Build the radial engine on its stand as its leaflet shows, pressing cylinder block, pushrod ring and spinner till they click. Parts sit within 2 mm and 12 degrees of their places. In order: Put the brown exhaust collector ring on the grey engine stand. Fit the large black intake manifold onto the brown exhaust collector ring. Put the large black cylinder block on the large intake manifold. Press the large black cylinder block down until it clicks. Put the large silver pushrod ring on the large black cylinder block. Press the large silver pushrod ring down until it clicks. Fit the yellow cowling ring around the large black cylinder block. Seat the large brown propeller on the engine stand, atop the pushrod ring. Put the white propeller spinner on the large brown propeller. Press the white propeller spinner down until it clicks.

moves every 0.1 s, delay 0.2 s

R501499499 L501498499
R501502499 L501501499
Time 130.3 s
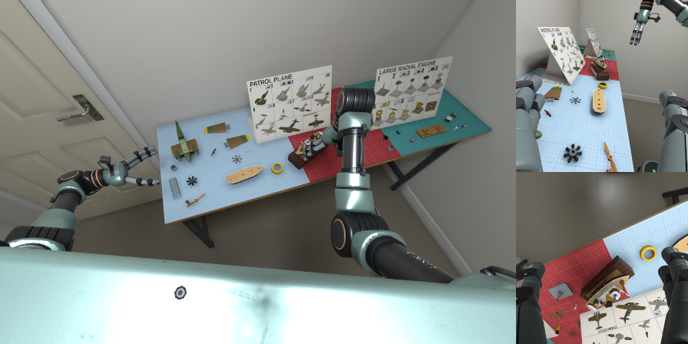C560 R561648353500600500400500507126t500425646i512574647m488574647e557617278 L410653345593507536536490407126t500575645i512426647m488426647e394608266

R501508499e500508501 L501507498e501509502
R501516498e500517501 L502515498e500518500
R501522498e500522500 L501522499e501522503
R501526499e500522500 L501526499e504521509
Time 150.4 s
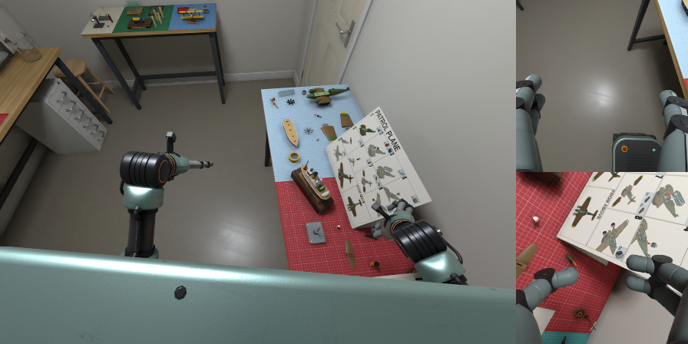C560 R603662304529582549561445556047t500467630i512532631m488532631e610604200 L444637340498579561599509491126t500575645i512426647m488426647e436630235

hold
hold
R501500498501504503500
R505502496502510506500
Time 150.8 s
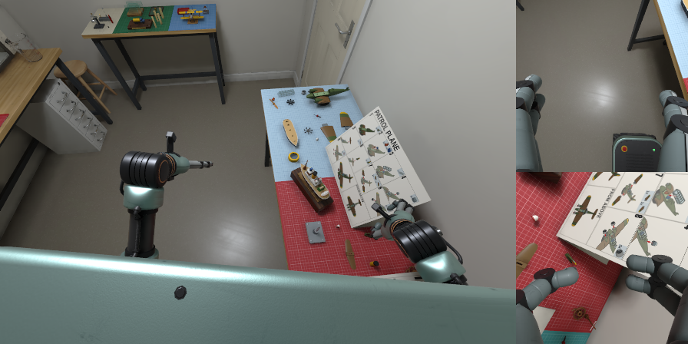C560 R603662304529582550561445556047t500467630i512532631m488532631e610604200 L444637340498579561599509491126t500575645i512426647m488426647e436630236

R510504494503517510500
R513505492504524514500
R515506491504529516500
R516507490504531517500
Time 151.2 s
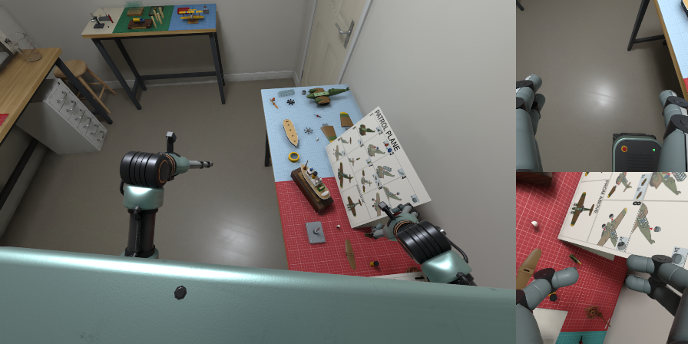C560 R607664302528584546580453537047t500467630i512532631m488532631e617598202 L444637340498579561599509491126t500575645i512426647m488426647e436630236

R516507490505532517500
R516507490504532516500
R516507490504533515500
R516507489503533514500
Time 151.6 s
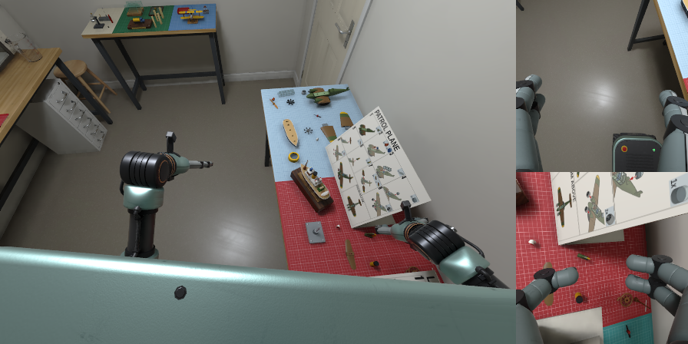C560 R613667298527588540596471499047t500467630i512532631m488532631e624590206 L444637340498579561599509491126t500575645i512426647m488426647e435630236

R516511487501532513500
R518516486498531513500
R520521484494529512500
R522524481490527511500
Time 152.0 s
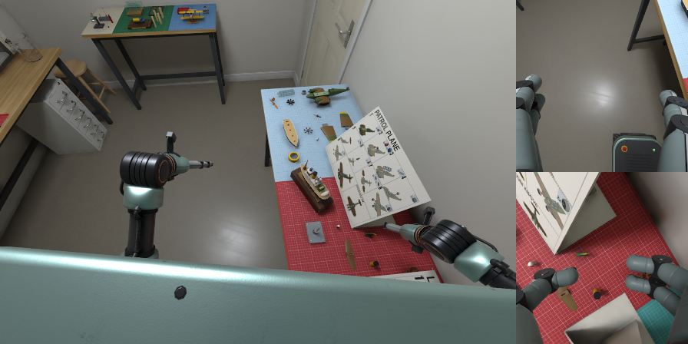C560 R621673293524593527586493449047t500467630i512532631m488532631e631581211 L444637340498579561599509491126t500575645i512426647m488426647e435630236

R523527477490527510500
R523526475491527509500
R522525475493526508500
R521523475495525507500
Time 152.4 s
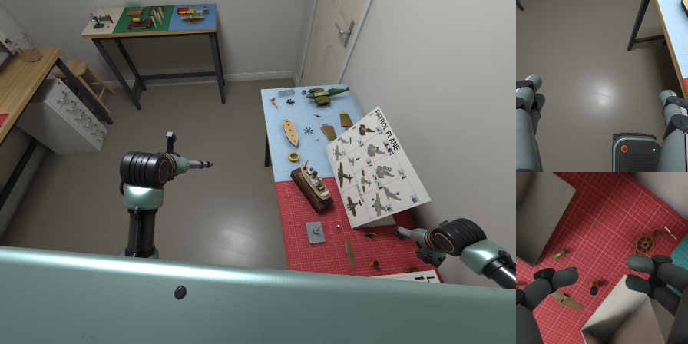C560 R630683285517598508564495423047t500467630i512532631m488532631e629586212 L444637340498579561599509491126t500575645i512426647m488426647e435630236

R516517480497519505500
R511511486497513503500
R505504493498506501500
hold
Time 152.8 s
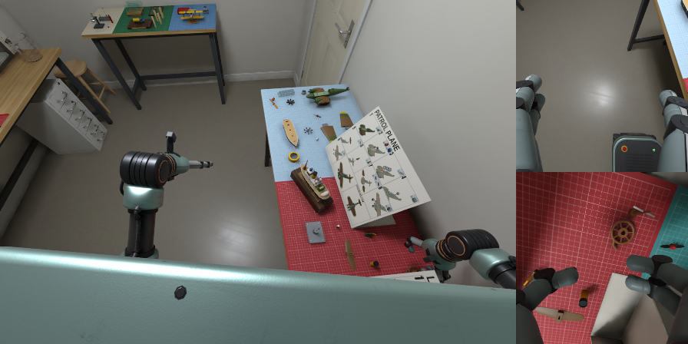C560 R638693276508600497536494407047t500467630i512532631m488532631e627589212 L444637340498579561599509491126t500575645i512426647m488426647e435630236

hold
hold
hold
R499499499500497500500
R500499499500493501500
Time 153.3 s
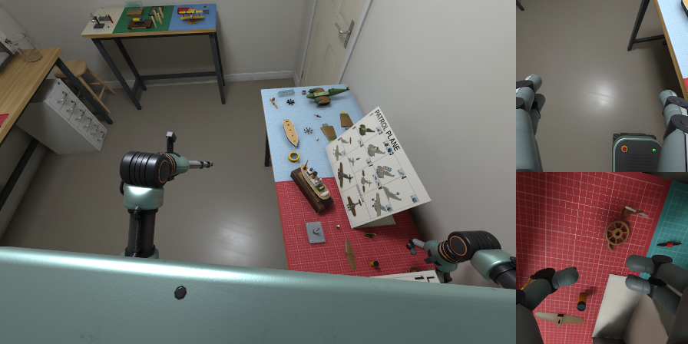C560 R639693275508600495533493406047t500467630i512532631m488532631e627590212 L444637340498579561599509491126t500575645i512426647m488426647e435630236

R501499498500488501500
R501499498499483501500
R501499497499478501500
R502499497499474502500
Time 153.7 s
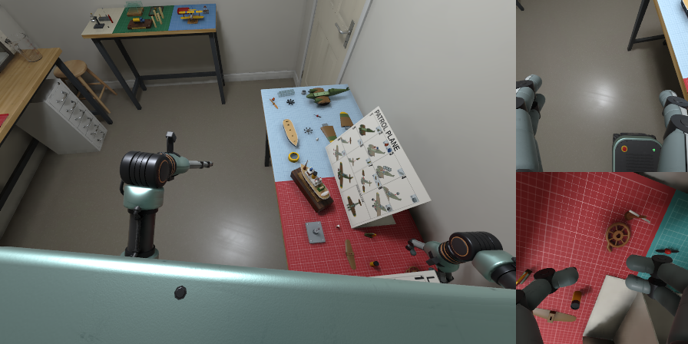C560 R639693274507600496545493411047t500467630i512532631m488532631e627590212 L444637340498579561599509491126t500575645i512426647m488426647e435630236

R502499497499473502500
R503499497499473502500
R502499497499473502500
R502499497499473501500
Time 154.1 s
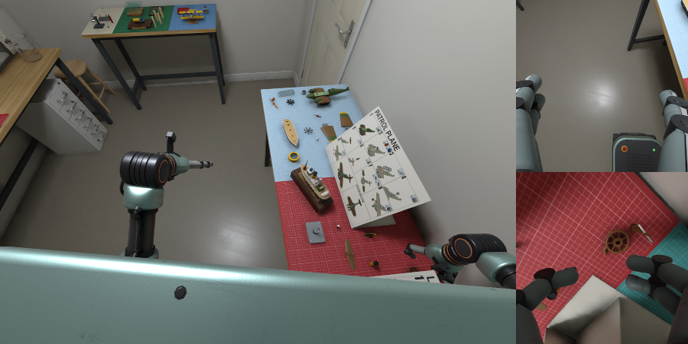C560 R641693274506600496578493438047t500467630i512532631m488532631e628588212 L444637340498579561599509491126t500575645i512426647m488426647e435630236

R502499497499472501500
R502498497499473502500
R503498497499473502500
R503499497500473501500
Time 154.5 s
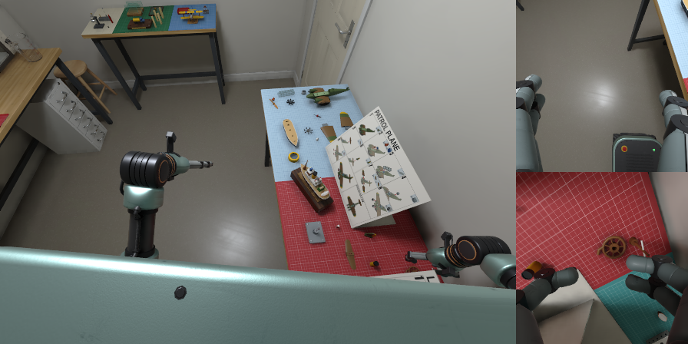C560 R642694273505600497595495470047t500467630i512532631m488532631e629587212 L444637340498579561599509491126t500575645i512426647m488426647e435630236

R502499497500472501500
R502499497500473501500
R502499498500473501500
R502499497499472501500
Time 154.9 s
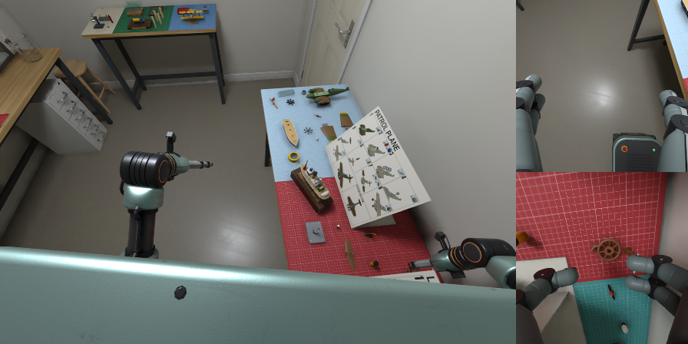C560 R644693272504600498599497514047t500467630i512532631m488532631e630584213 L444637340498579561599509491126t500575645i512426647m488426647e435630236

R502499497499472501500
R502499497500473501500
R502499497500473501500
R502499497500472501500
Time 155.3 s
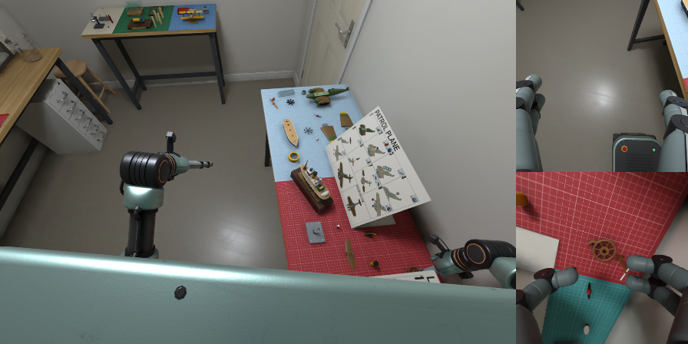C560 R645694271503600498588498548047t500467630i512532631m488532631e631584213 L444637340498579561599509491126t500575645i512426647m488426647e435630236

R502499497500472501500
R502498497500473501500
R503498497500473501500
R503499497501473501500
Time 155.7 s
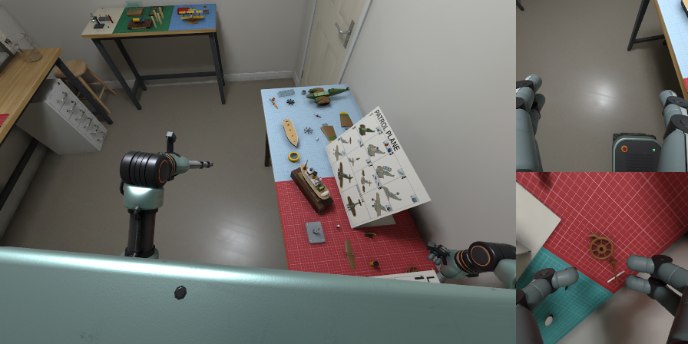C560 R646694270501600499561500579047t500467630i512532631m488532631e631582213 L444637340498579561599509491126t500575645i512426647m488426647e435630236

R502502497501476501500
R501504498500479500500
R500508499500484500500
R500512499500489500500
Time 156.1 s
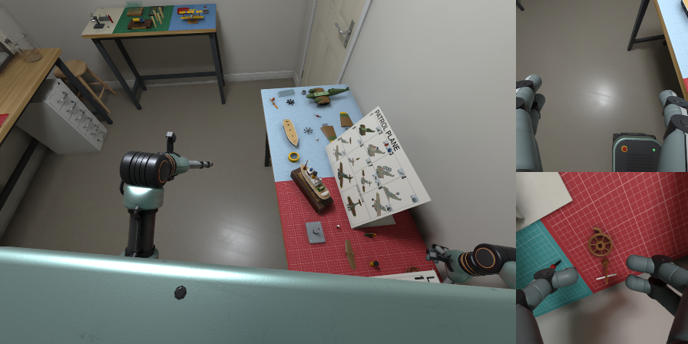C560 R647694269500600500528500596047t500467630i512532631m488532631e632581213 L444637340498579561599509491126t500575645i512426647m488426647e435630236

R500517498
R499520499500498500500
R499521499
R499520500
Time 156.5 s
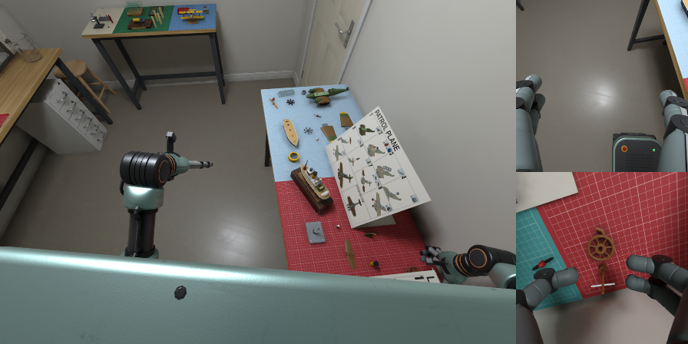C560 R648701269500600500515500599047t500467630i512532631m488532631e627589212 L444637340498579561599509491126t500575645i512426647m488426647e435630236

R498518500
R498515499
R499510499
R499506499
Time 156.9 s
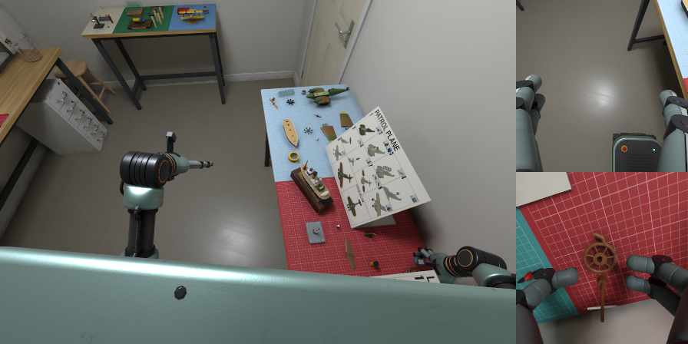C560 R648710269499600500515500599047t500467630i512532631m488532631e619601214 L444637340498579561599509491126t500575645i512426647m488426647e435630236

hold
hold
hold
R499500499
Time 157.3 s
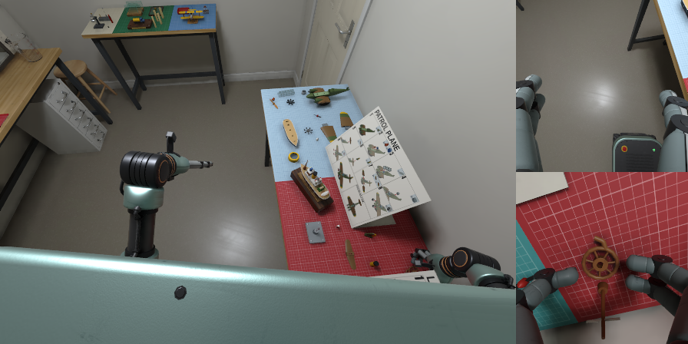C560 R648712269500600500515500599047t500467630i512532631m488532631e618603215 L444637340498579561599509491126t500575645i512426647m488426647e435630236

R497500499
R496501499
R497503498
R499504499
R499504500
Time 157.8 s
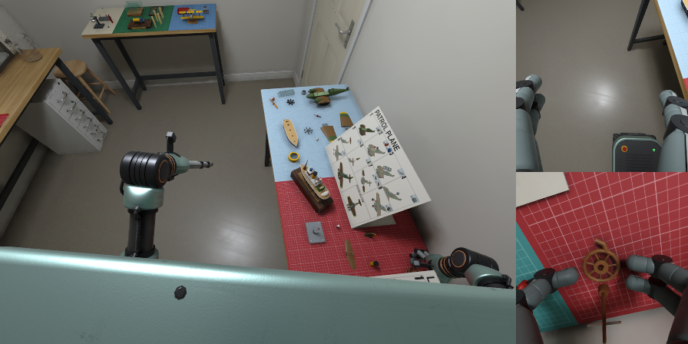C560 R647713269500600500515500599047t500467630i512532631m488532631e618603215 L444637340498579561599509491126t500575645i512426647m488426647e435630236

R499504500
R499503499
R499502499
R500502499
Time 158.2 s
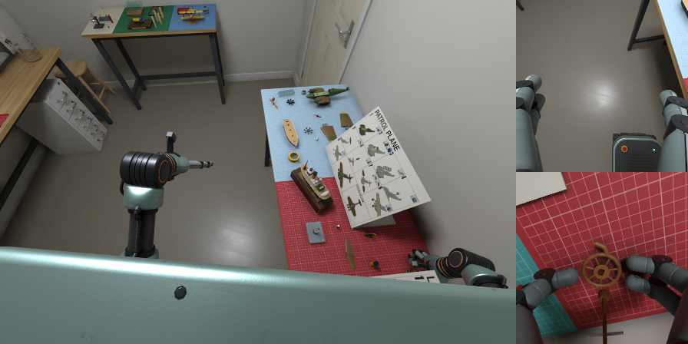C560 R647715269500600500515500599047t500467630i512532631m488532631e616605216 L444637340498579561599509491126t500575645i512426647m488426647e435630236

R500502499
R499502499
R499502500
R499499499
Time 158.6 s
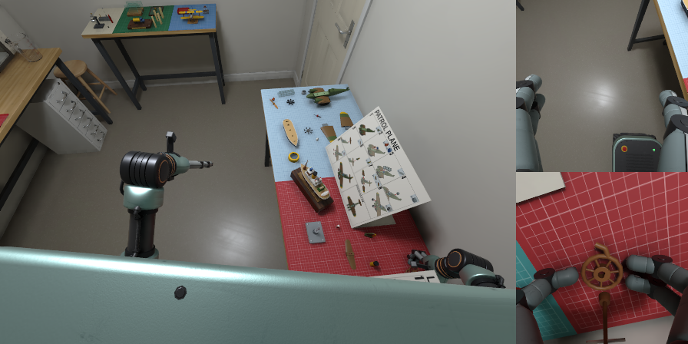C560 R647716269500600500515500599047t500467630i512532631m488532631e616606217 L444637340498579561599509491126t500575645i512426647m488426647e435630236

hold
hold
hold
hold
hold
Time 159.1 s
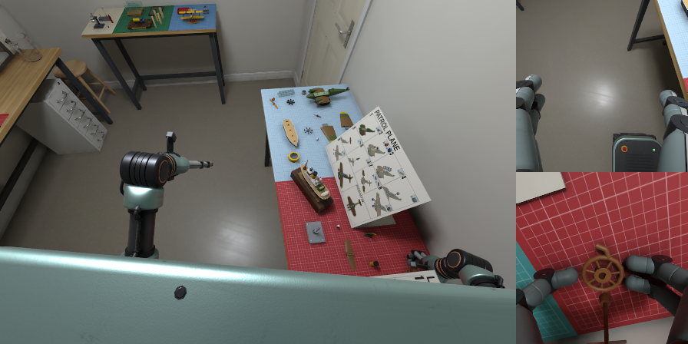C560 R647717269500600500515500599047t500467630i512532630m488531630e615606217 L444637340498579561599509491126t500575645i512426647m488426647e435630236

Rt500501500i500499500m500499500
R499499500t500504500i500495500m500495500
hold
Rt500505500i500495500m500495500
Rt500505500i500495500m500495500
Rt500500499i500495500m500500501
R500500500i500500501
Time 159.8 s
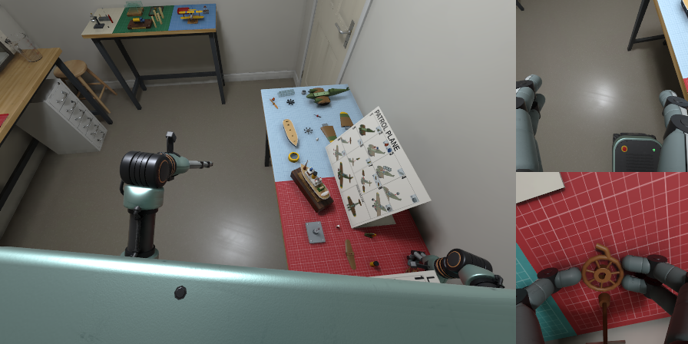C560 R647717269500600500515500599039t500471630i512527630m488527630e615607217 L444637340498579561599509491126t500575645i512426647m488426647e435630236

Rt500501499i500499499m500498499
Rt500504499
hold
Ri500498499m500497499
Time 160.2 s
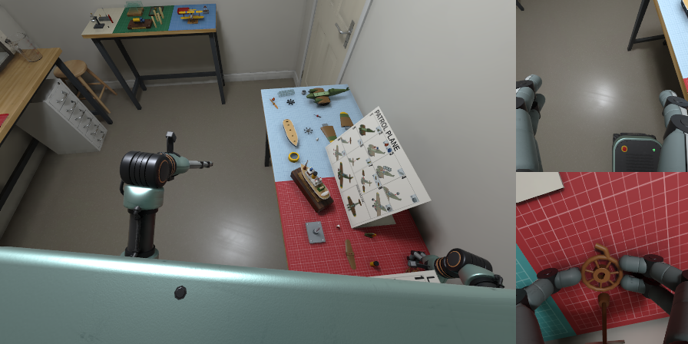C560 R647717269500600500515500599038t500470629i512525631m488526631e615607217 L444637340498579561599509491126t500575645i512426647m488426647e436630236

Ri500498500
hold
R499500499
Rt500504499
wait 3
R499499499
R499498499
R499496499
R499493499
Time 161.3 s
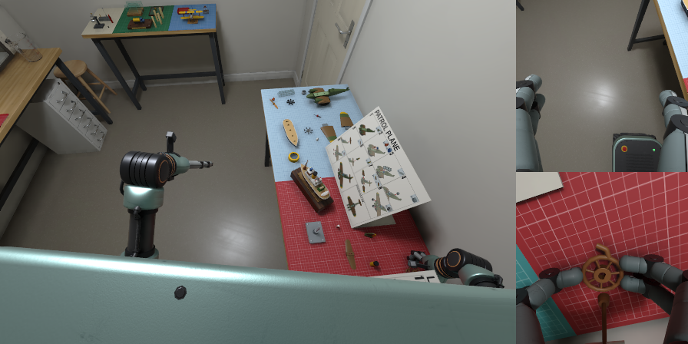C560 R647717269500600500515500599036t500472629i512525630m488526630e615607217 L444637340498579561599509491126t500575645i512426647m488426647e436630236

R499489499
R499485499
R499479499
R500474499
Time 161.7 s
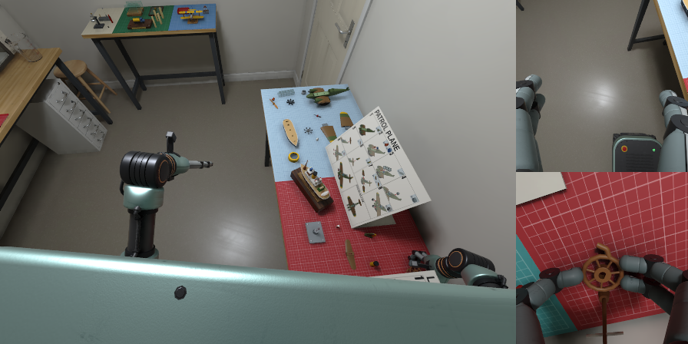C560 R647714269500600500515500599036t500472629i512525631m488526630e617605216 L444637340498579561599509491126t500575645i512426647m488426647e435630236

R499470500501501500500
R497469501501502500500
R492471503500506500500
R488477506500511500500
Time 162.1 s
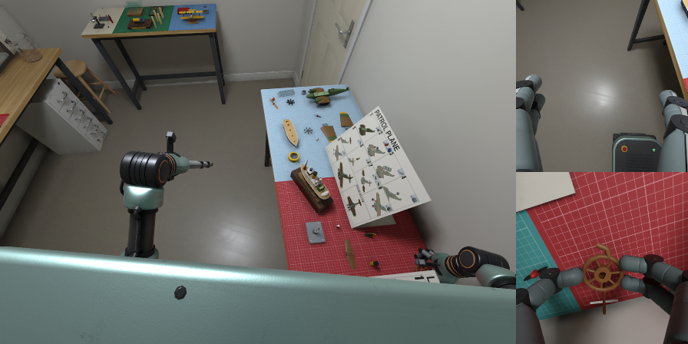C560 R647702269500600501516499599036t500472629i512525631m488526630e626591211 L444637340498579561599509491126t500575645i512426647m488426647e435630236

R483483510500516500500i500497499
R479488512500521501500
R476491514500524501500
R476493514500525500500
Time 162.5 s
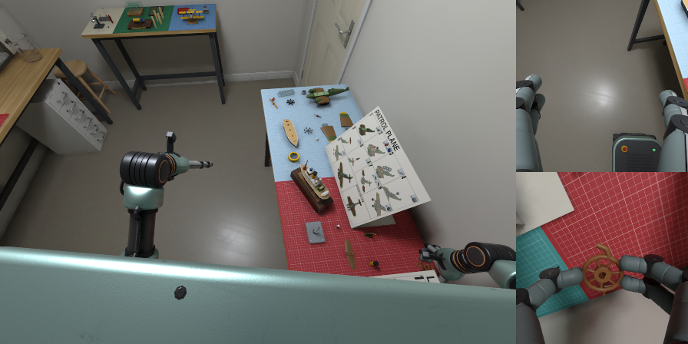C560 R642695272501600501530499596036t500472629i512525631m488526630e630584212 L444637340498579561599509491126t500575645i512426647m488426647e435630236

R476494515501525500500
R475493515501526500500
R474493515501526501500
R474494514501526501500
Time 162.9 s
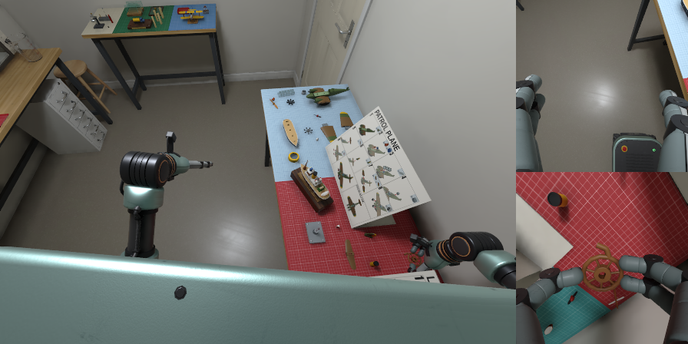C560 R631691279500600501565499576036t500472629i512524630m488526630e627589212 L444637340498579561599509491126t500575645i512426647m488426647e435630236

R475495512502525500500
R474495511503526500500
R475495508504525501500
R474496506506525502500
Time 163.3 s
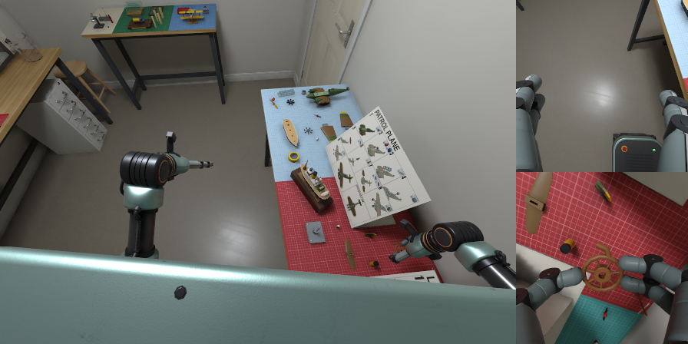C560 R622689284500600503587499550036t500472629i512524630m488526630e624595212 L444637340498579561599509491126t500575645i512426647m488426647e435630236

R473497505507526502500
R473497505507526502500
R474496505506525502500
R474497505506525503500
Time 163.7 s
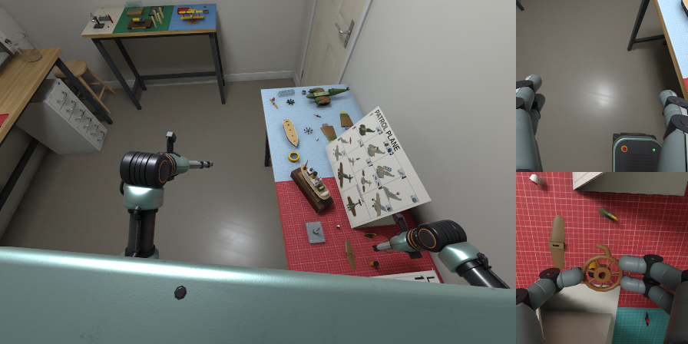C560 R611688288500599510599498514036t500472629i512524630m488526630e619599208 L444637340498579561599509491126t500575645i512426647m488426647e435630236

R474497505507526504500
R474497505507525504500
R473497505508524505500
R473498504509524506500
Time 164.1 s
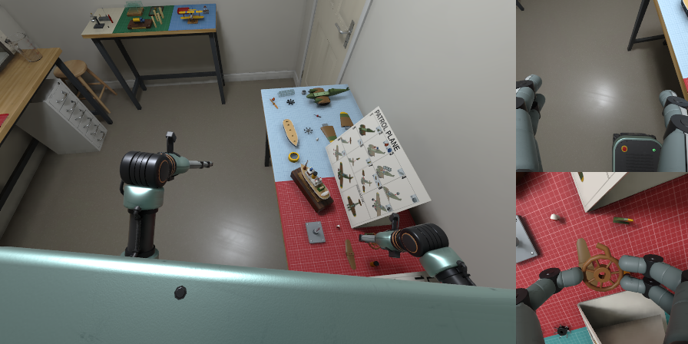C560 R599687291502598521596504472036t500472629i512524630m488526630e608607203 L444637340498579561599509491126t500575645i512426647m488426647e436630236

R473499503509524506500
R471499503510523506500
R470500502511522507500
R470501502512521507500
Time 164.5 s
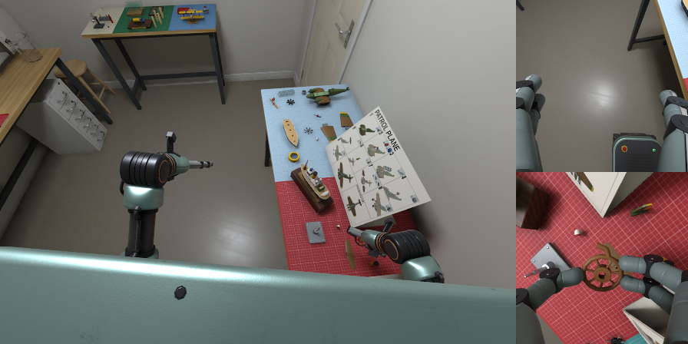C560 R588686293503595532580517442036t500472629i512524630m488526630e592614196 L444637340498579561599509491126t500575645i512426647m488426647e436630236

R470501502513521508500
R471501502513520508500
R474501501511518508500
R478501501510515508500
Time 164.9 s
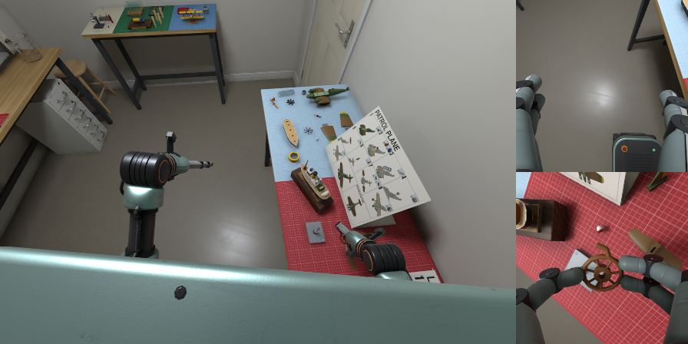C560 R575687295505588547555537425036t500472629i512524630m488526630e570616189 L444637340498579561599509491126t500575645i512426647m488426647e436630236

R484501500507510506500
R490501500505506504500
R495500500
hold
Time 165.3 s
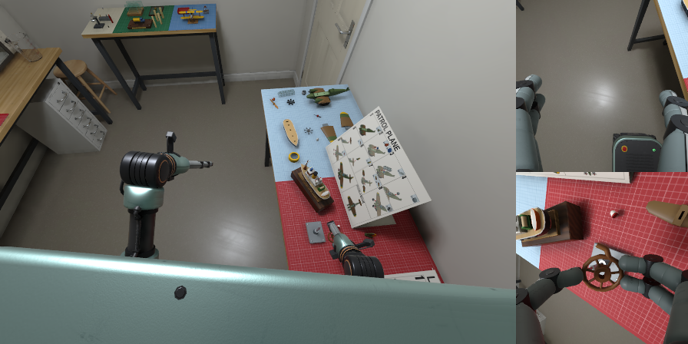C560 R568687295507583556537550422036t500472629i512524630m488526630e559615187 L444637340498579561599509491126t500575645i512426647m488426647e436630236

R500499500500501500500t500502499i500497498
hold
R500499500500500500500
Rt500502500i500499500m500498500
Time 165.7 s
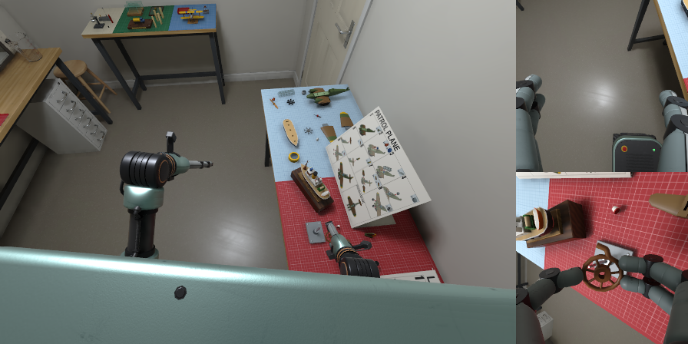C560 R566687295507582557534552422036t500472629i512524630m488526630e556614187 L444637340498579561599509491126t500575645i512426647m488426647e436630236

B501503496
B504507490
B508512481
Rt500503499i500498499m500497499 B511517474
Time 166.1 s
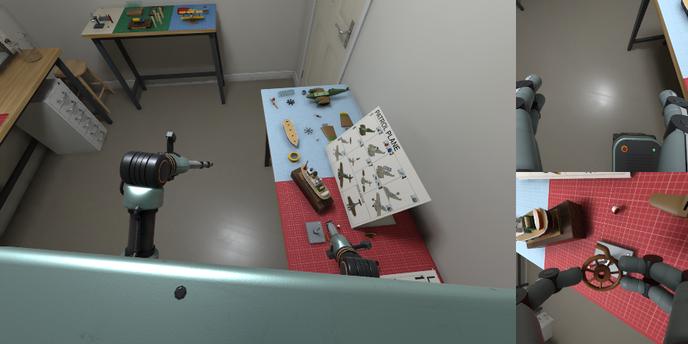C560 R566687295507582557534552422036t500472630i512524630m488526631e556615187 L444637340498579561599509491126t500575645i512426647m488426647e436630236

B513522467
B516527459
B519530453
B522534447
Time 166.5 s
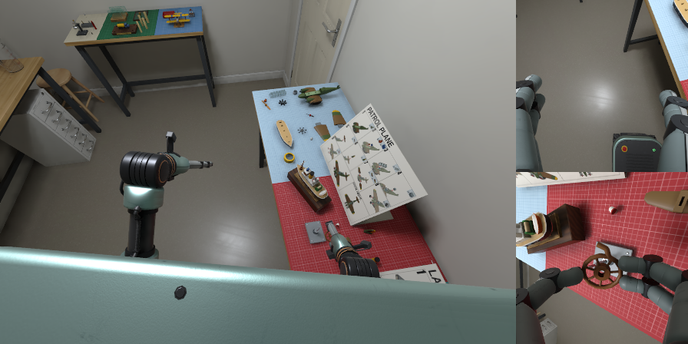C560 R566687296507582557534552422035t500472630i512524630m488525630e556615187 L443637340498579561599509491126t500575645i512426647m488426647e435630236

B525537442
B528542435
B530545430
R499500501 B532547425
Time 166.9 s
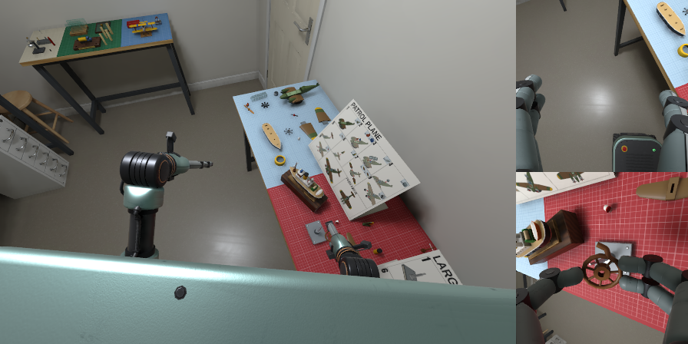C559 R566687296507582558534552422035t500472630i512524630m488525630e556615187 L444637340498579561599509491126t500575645i512426647m488426647e436630237

B533548424
B535551419
B536553416
B536552417
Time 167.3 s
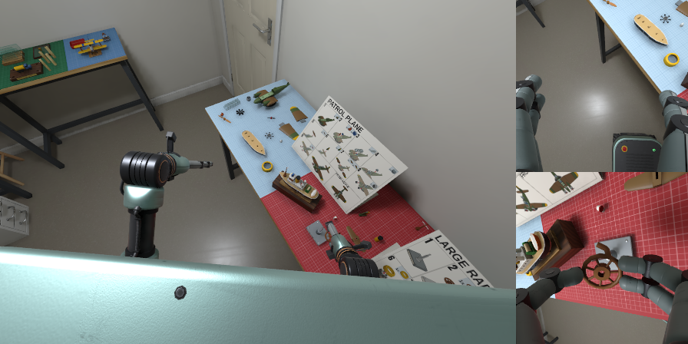C560 R566687296507582557534552422035t500472630i512524630m488525630e557614187 L444637340498579561599509491126t500575645i512426647m488426647e437630236

B537553415
B537553415
B536553416
B537553415
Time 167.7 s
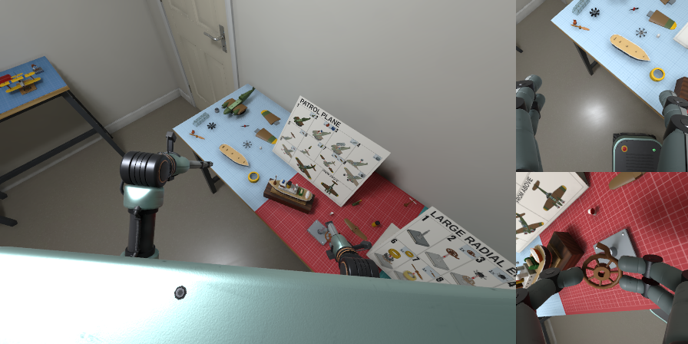C559 R566687296507582558534552422035t500472630i512524630m488525630e557614187 L444637340498579561599509491126t500575645i512426647m488426647e436630237

B536552417
B534550420
B531547426
B530544430
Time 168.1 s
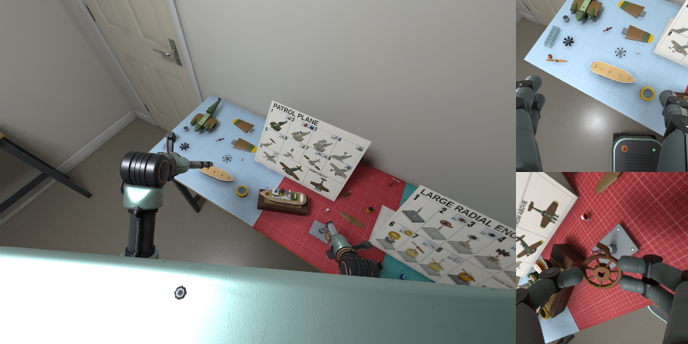C560 R566687295507582557534552422035t500472630i512524630m488525630e553614187 L444637340498579561599509491126t500575645i512426647m488426647e434630240

B529542433
B526539439
B523536443
B520532450
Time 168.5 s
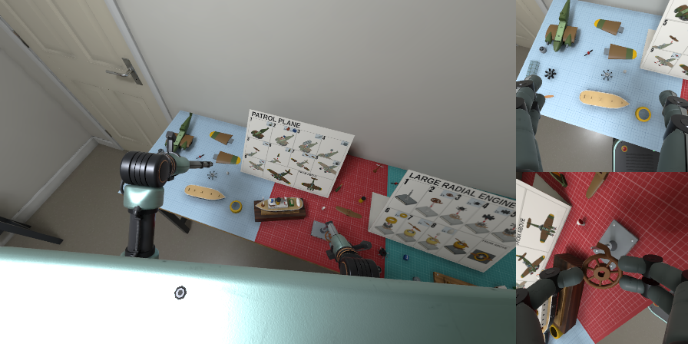C560 R567687295507582557534552422035t500472630i512524630m488525630e557614187 L444637340499579561599508491126t500575645i512426647m488426647e437630236

B517528458
Ri500499501 B515524463
B512518471
B509514478
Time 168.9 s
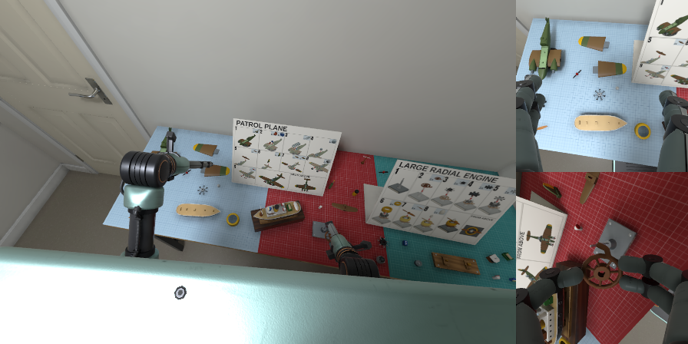C560 R566687295507582557534552422035t500472630i512524630m488525630e557614186 L444637340499579561599508491126t500575645i512426647m488426647e436630236

B505509486
B502504494
hold
Ri500498499
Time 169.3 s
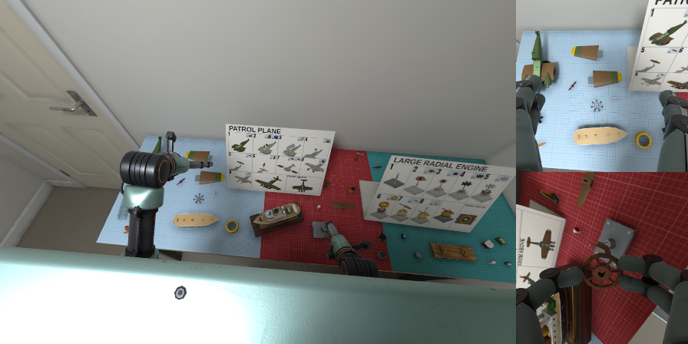C560 R566687295507582557534552422035t500472630i512524631m488525630e557614186 L444637340499580561599508491126t500575645i512426647m488426647e436630235

hold
Rt500503499
hold
hold
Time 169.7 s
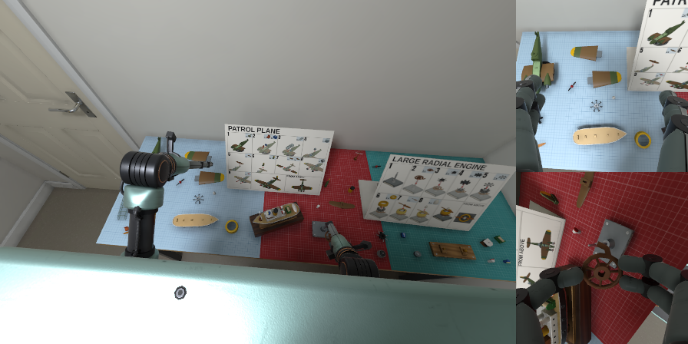C560 R566687295507582557534552422035t500472630i512524631m488525630e556614187 L444637340498579561599509491126t500575645i512426647m488426647e436630236

hold
hold
R501500502496500501500
R501501506492500501500
